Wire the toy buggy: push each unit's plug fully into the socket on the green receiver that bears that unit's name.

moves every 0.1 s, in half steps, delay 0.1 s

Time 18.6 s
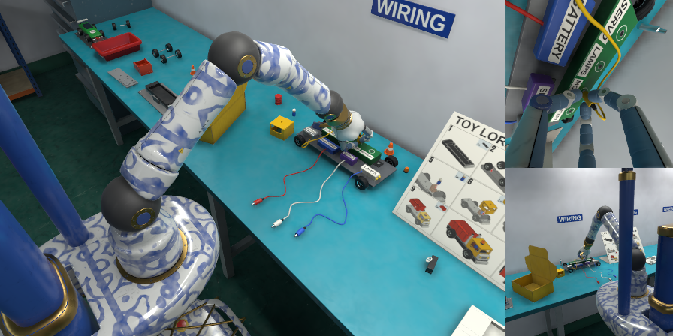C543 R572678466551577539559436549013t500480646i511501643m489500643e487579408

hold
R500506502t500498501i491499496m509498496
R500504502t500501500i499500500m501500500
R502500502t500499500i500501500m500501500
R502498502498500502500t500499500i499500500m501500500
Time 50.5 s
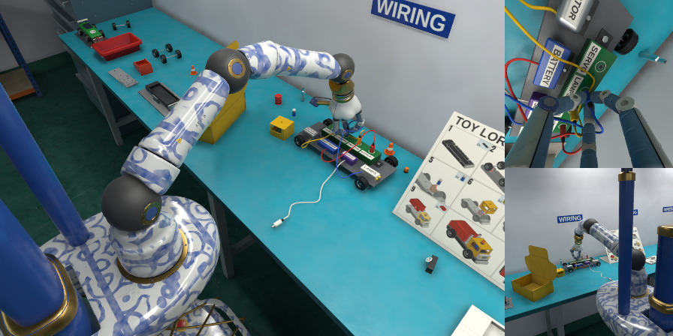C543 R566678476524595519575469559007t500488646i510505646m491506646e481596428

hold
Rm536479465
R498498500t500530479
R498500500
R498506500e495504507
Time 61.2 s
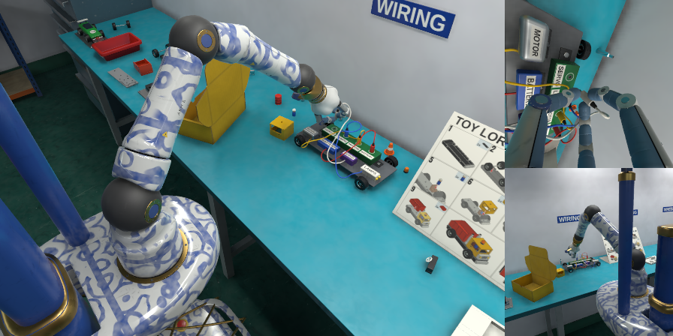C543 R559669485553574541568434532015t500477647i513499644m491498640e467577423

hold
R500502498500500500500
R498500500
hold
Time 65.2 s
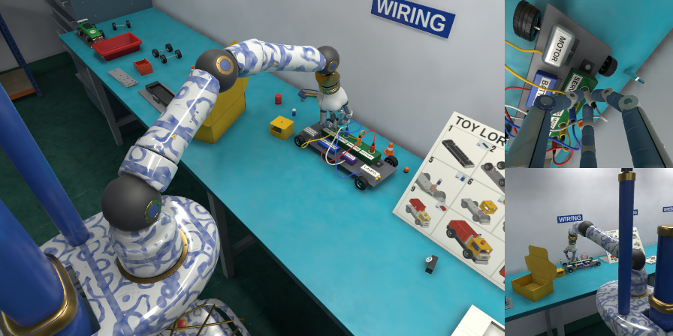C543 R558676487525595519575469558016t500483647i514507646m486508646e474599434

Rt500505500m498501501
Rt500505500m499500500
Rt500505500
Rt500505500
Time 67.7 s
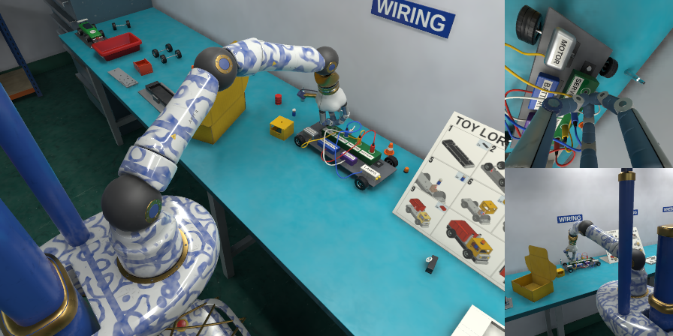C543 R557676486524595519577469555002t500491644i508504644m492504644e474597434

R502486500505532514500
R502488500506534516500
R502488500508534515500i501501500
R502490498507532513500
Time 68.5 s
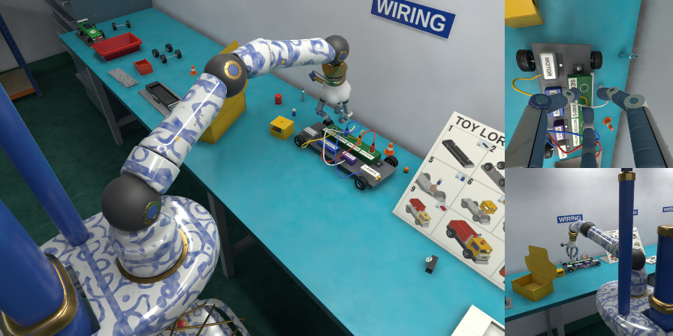C543 R558671486515597518598483511030t500477647i520511647m480511646e479601432

R502496498507532513500
R504498498505534514500
R504498496505534514500
R505498493507532513500
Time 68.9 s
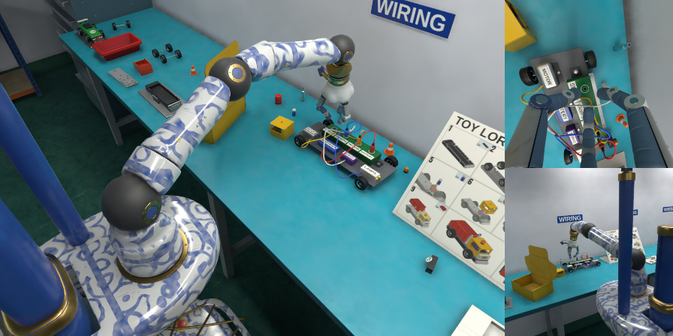C543 R558670486510597520599493486030t500477647i520511647m480511646e482603431

R505500493507530511500
R504500496505518508500
hold
R500498500
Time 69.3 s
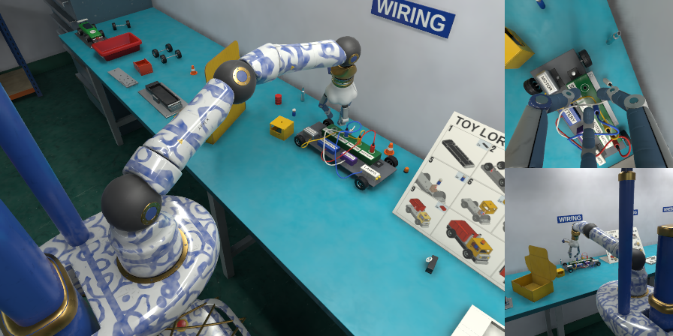C543 R559670485507597523594501466030t500477647i520511647m480511646e484604430

R500498500500500500500
hold
hold
hold
B506500500
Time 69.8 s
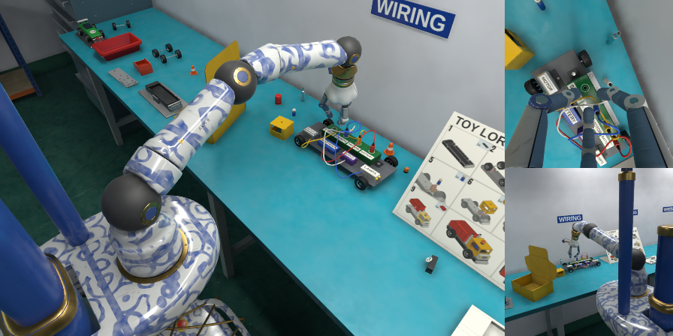C543 R559670485507597523594502466030t500477647i520511647m480511646e484604429

B515500500
B524500500
B527500500
B524500500
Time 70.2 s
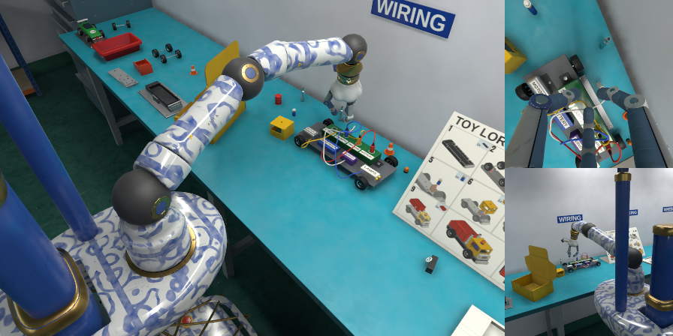C543 R565670489507597523594502466030t500477647i520511647m480511646e488604433

B516500500
hold
hold
hold
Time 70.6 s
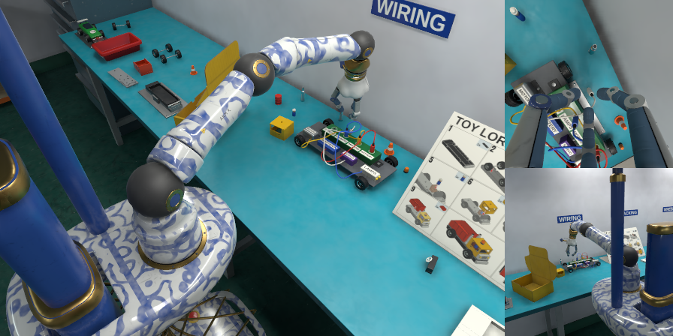C543 R569670492507597523594502466030t500477647i520511647m480511646e494604437

hold
hold
hold
R515510486500500504500
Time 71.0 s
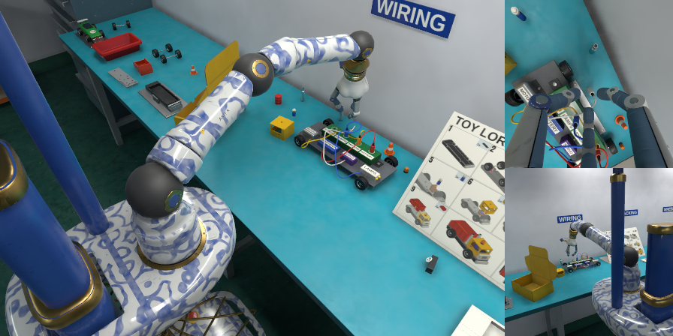C543 R569670492507597523594502466030t500477647i520511647m480511646e494604437

R529522473501498506500
R535536468501496508500
R530540475503496508500
R517542488501498510500
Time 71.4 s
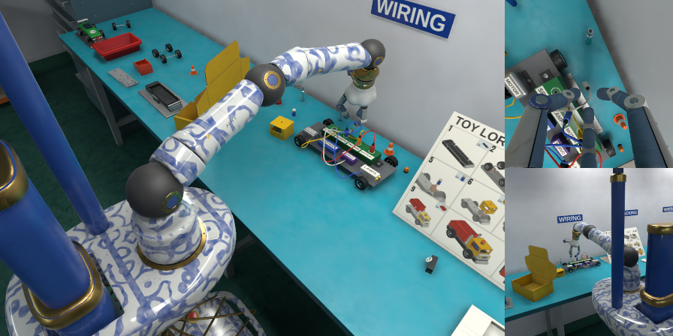C543 R574675487502597524595506468030t500477647i520511647m480511646e500609433

R504540500501500508500
R495536509501500506500
R493532511
R495528509
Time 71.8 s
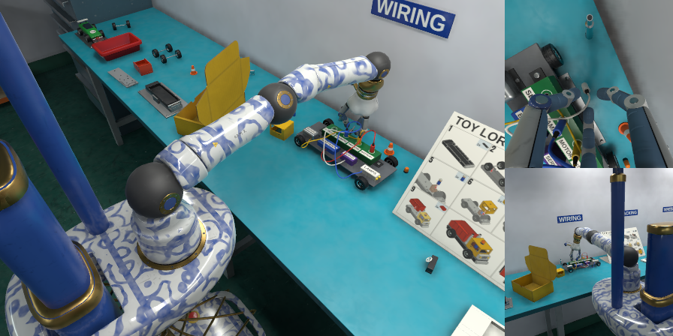C543 R574683488497597524594511469030t500477647i520511647m480511646e507619429

R493524509
R493520509
R495516507
hold
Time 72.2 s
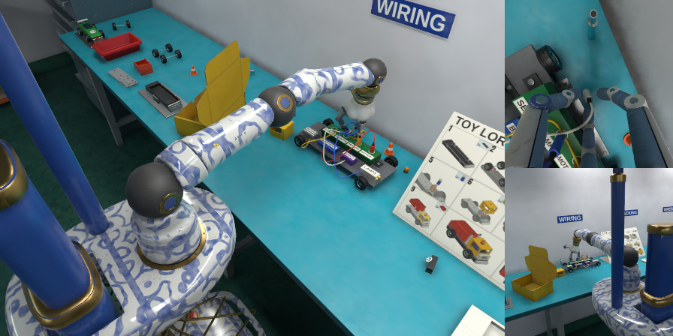C543 R573689489497597524594511469030t500477647i520511647m480511646e507622430

R500502502
hold
hold
hold
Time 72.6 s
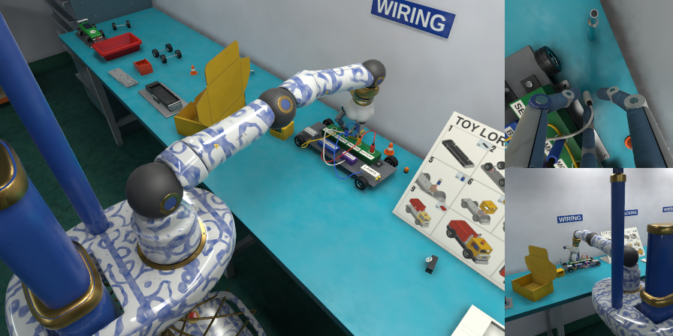C543 R573689490497597524594511469030t500477647i520511647m480511646e507623430

Rt500503500i497498500m502499500
Rt500506500i495497500m504498500
Rm504498500
Rt500506500i495497500m504498500
Rt500506500i495497500m504498500
Rt500506500i495497500m504498500
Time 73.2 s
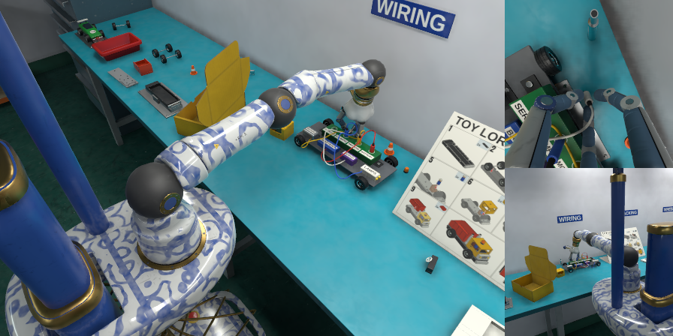C543 R573689490497597524594511469019t500483647i515509647m484509647e507623430

Rt500506500i495497500m504498500
Rt500506500i495497500m505498500
Rt500508496i490494494m509495495
Rt500521487i474485481m525485483
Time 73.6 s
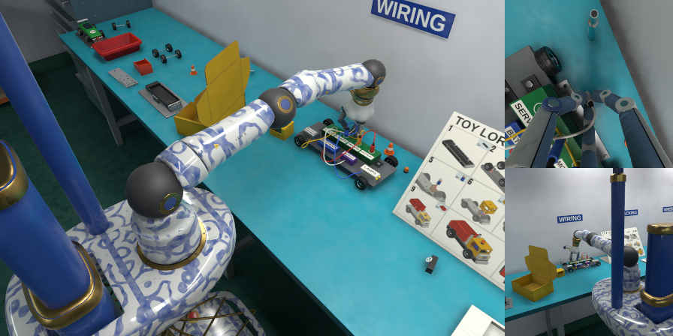C543 R573689490497597524594511469010t500489648i511507648m487508648e507623430

Rt500531477i463478465m537478467
Rt500533475i461477461m539477463
Rt500532476
Ri462478462
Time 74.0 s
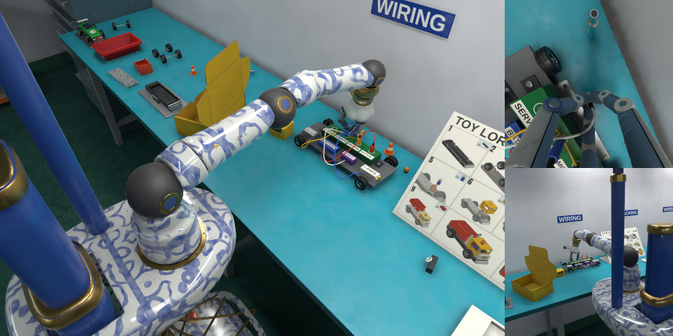C543 R573689490497597524594511469005t500492646i509505647m488507647e507623430

hold
hold
hold
R500500500
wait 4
R500488498
R500476498
R498466498
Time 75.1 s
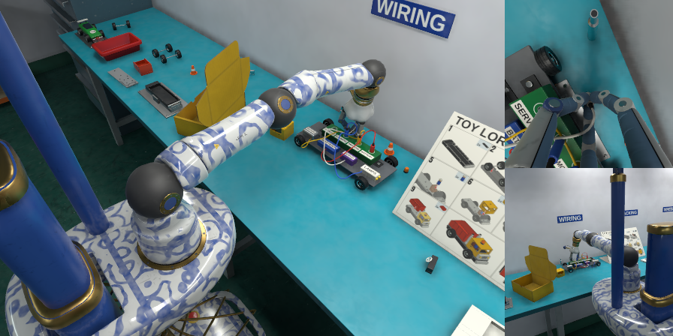C543 R573689490497597524594511469005t500492646i509505646m488507647e507622430

R496462498
R490458499496500496500
R484454502491500491500
R474452503484500486500
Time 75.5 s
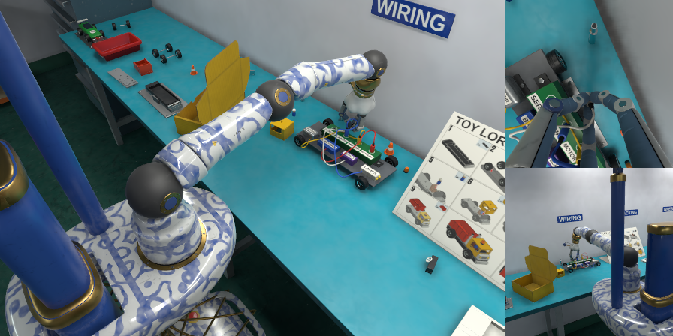C543 R572681489498597524594510468005t500492646i509505646m488507647e505616431

R468452501480500482500
R460460500478500480500
R456472499478500478500e414460547
R457486496478500478500
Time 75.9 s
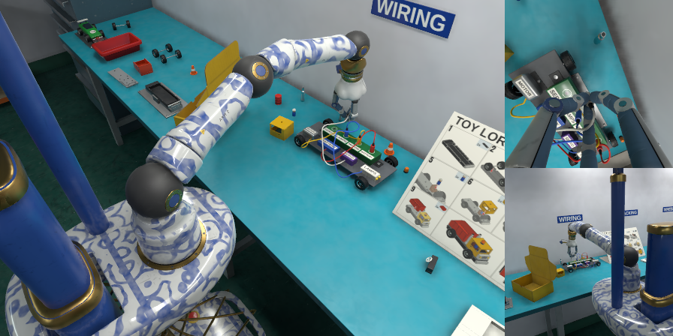C543 R567672489509599511595495468005t500492646i509505646m488507647e492604439

R461498494480500480500
R469508491485500488500
R479514488
R489510491
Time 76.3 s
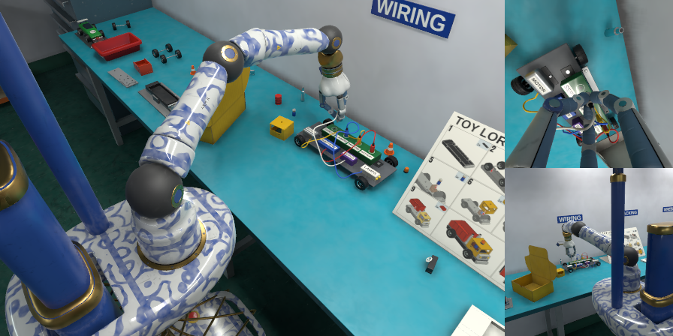C543 R558671488522597498593478470005t500492646i509505646m488507647e475599447

hold
hold
hold
R502506500
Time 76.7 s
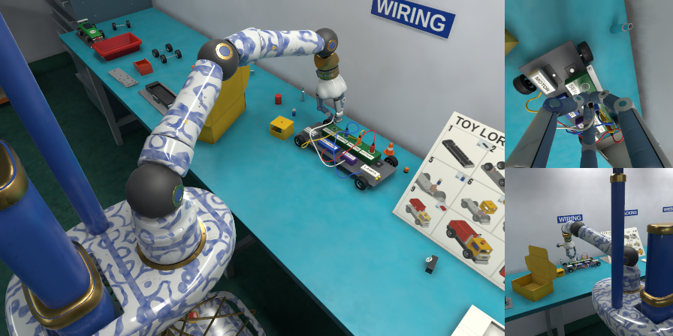C543 R557672487522597497593478471005t500492646i509505646m488507647e474599447

R500514502
R500518502
R500516500
R500514498
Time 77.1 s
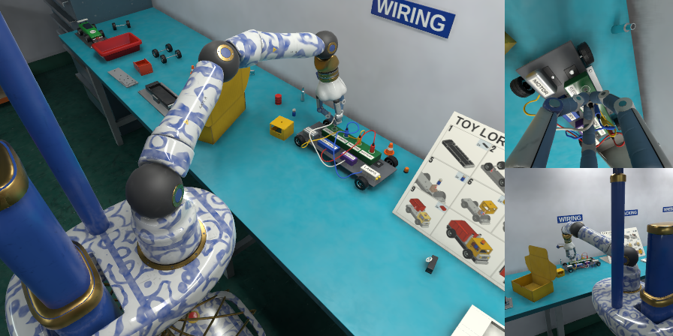C543 R558674487522597497593478470005t500492646i509505646m488507647e474600447

R500512500
R500512500
R500514500
hold
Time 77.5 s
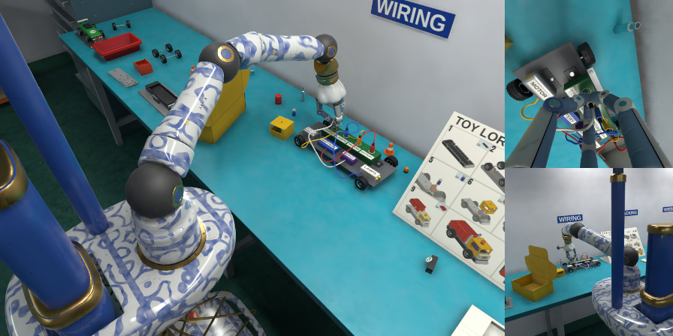C543 R558676487522597497593478470005t500493646i509505646m488507647e474601447

hold
hold
R500514498
R500518498
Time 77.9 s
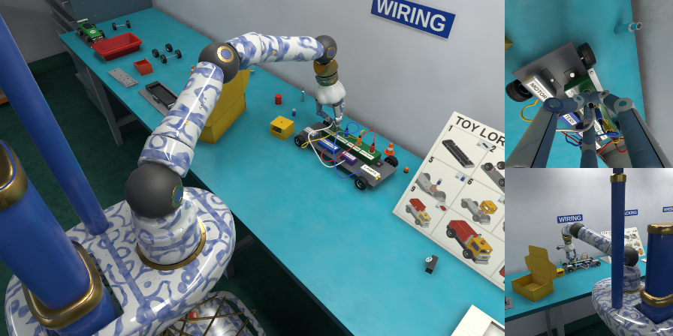C543 R557677487523597498593478471005t500493646i509505646m488507647e474601448

R500522498
R500526498498500500500
R500528498
R504522500t500525481i463485465m535479466
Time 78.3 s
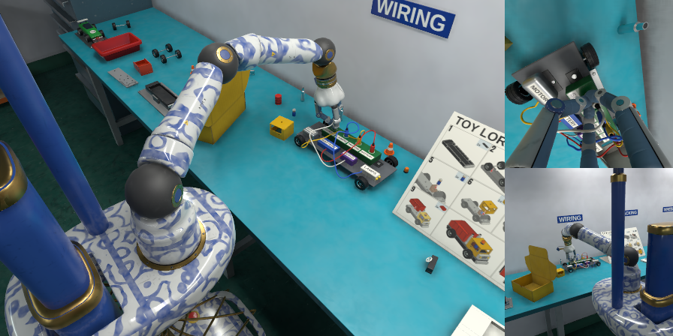C543 R556679487523597497593477471000t500499642i509497645m493505645e474602448

R507518505t500523482m532480468
hold
Rt500491505i497507502m496501503
Ri494505502
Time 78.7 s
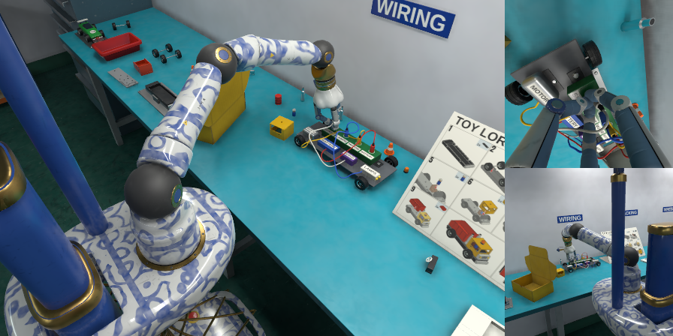C543 R556680486523597497593477471000t500499642i509497645m493505644e473602448

hold
Ri492505500
Ri490505500
hold
Rt500508496i480499490m517492490
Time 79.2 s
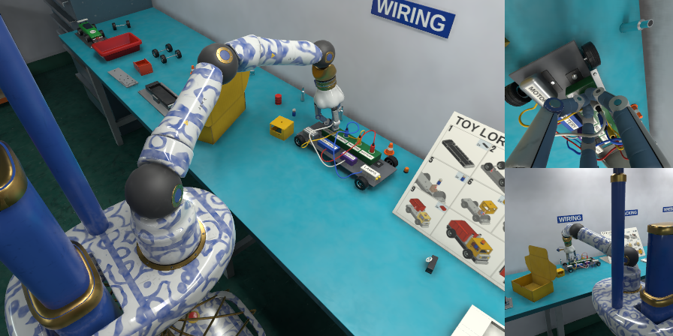C543 R557680487523597497593478471004t500494645i510495647m489505647e474602448

R502510504t500513493i477492484m522489486
R491502507t500505496i485497490m513494491
R483494510t500491501i501505497m498504499
R485490510500496498500t500482502i511511499m489509501
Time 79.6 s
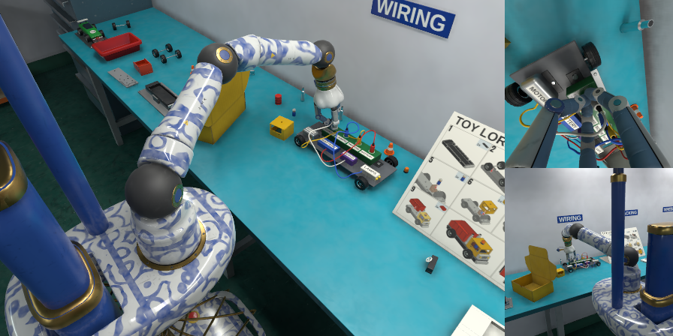C543 R556680487523597497593478470000t500496644i510495647m492502645e473602448

R492488503498494498500t500482503i511511501m488509502
R500486498498488496500t500489502i507512502m491506502
R502484498497484494500i502508501
R502480498495480494500
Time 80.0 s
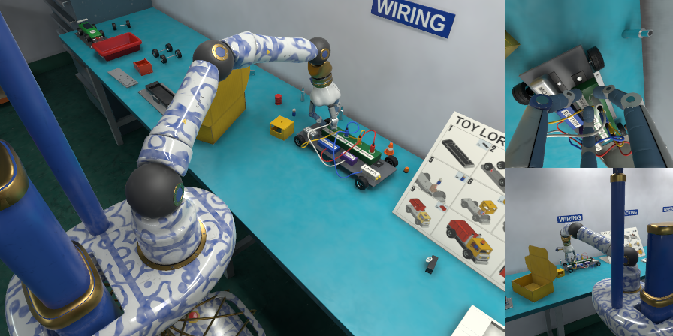C543 R554678488525597498594475477028t500478646i520508647m481511646e470599448

R506480495495480494500
R512484497495482492500
R516488496497484492500
R518494498498486496500
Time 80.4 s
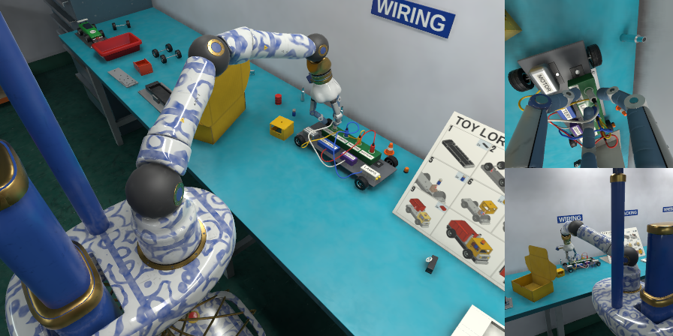C543 R556674487529596498595471489029t500477647i520511647m481511647e469597448

R518498498498490498500
R510500499
hold
hold
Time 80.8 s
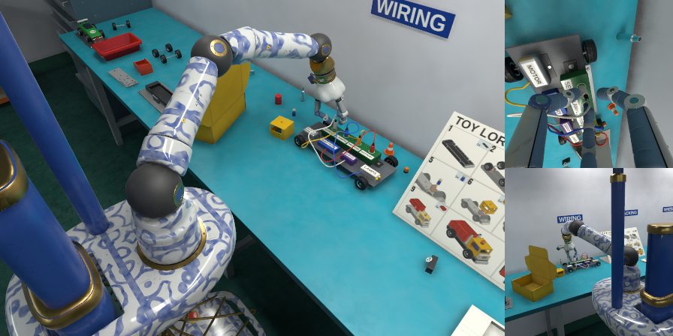C543 R559674487531595499595469497029t500477647i520511647m480511647e470597447

hold
Rt500504500i497498500m503498500
R498500502t500505500i496498500m505498500
Rt500505500i496498500m505498500
R498500500t500505500i496498500m505497500
Rt500505500i496498500m505497500
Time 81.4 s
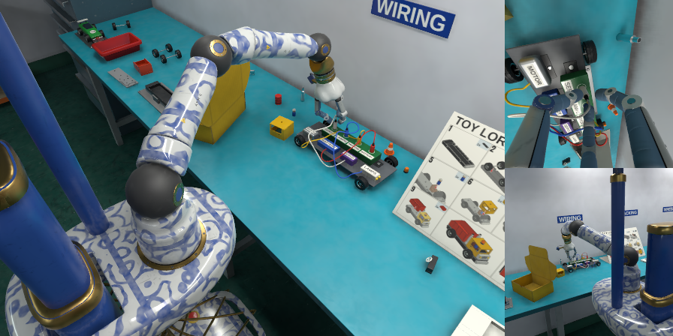C543 R559673487531595499595469496021t500482647i516509647m484509647e470597447

Rt500505500i496497500m505497500
Rt500505500i495497500m505497500
Rt500505500i495497500m505497500
R500500500t500501500i495497500m505497500
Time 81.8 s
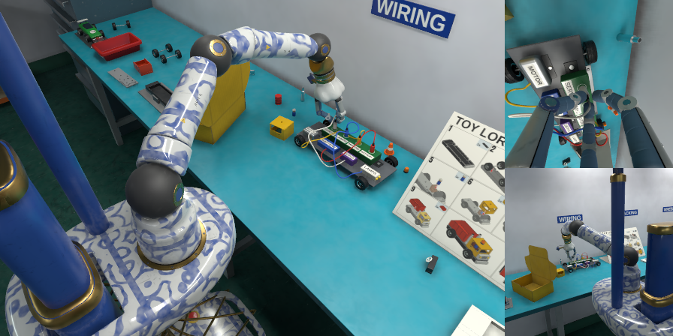C543 R558673487531595499595469496009t500488647i512507647m490506647e470597447

Ri495497500
Ri495497500m501499499
R500502500t500502499i498499499m503498498
R498502498t500509496i491495494m511494493
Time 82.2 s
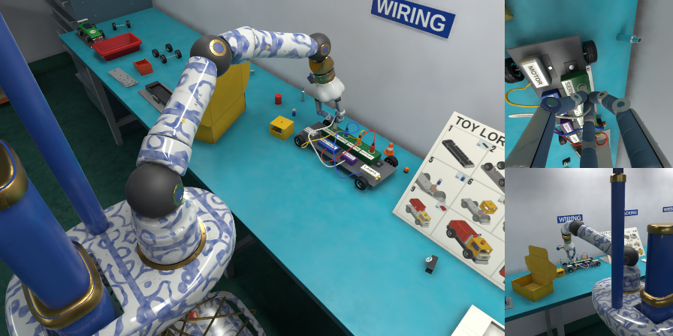C543 R558673487531595499595469496004t500488647i507504648m492504648e470596447

R497502494t500513493i485492489m518490489e492502505
R498506496t500513493i484491489m518490488
R500512498
R500518500t500513494i483491489m519489488
